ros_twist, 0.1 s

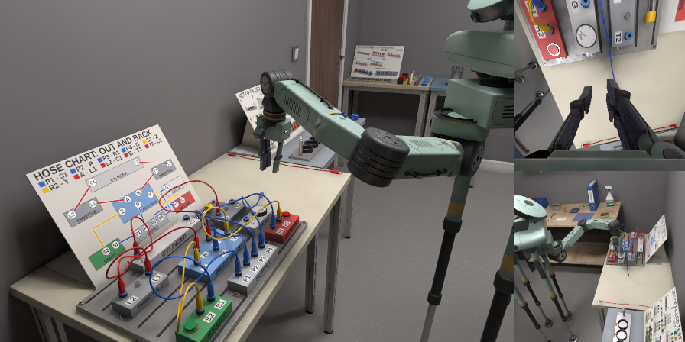R 703 -110 162, 7 -12 -99, 80 -58 13, 24. Base. Camera 743 890 579, 0 -92 -40, -100 1 -3

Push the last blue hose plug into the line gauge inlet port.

twist: {linear: {x: 0.061, y: -0.193, z: -0.159}, angular: {x: -0.80, y: 0.34, z: 0.69}}
gripper: {position: 0.024}
cmd_vel: {linear: {x: 0.000, y: 0.000}, angular: {z: 0.00}}
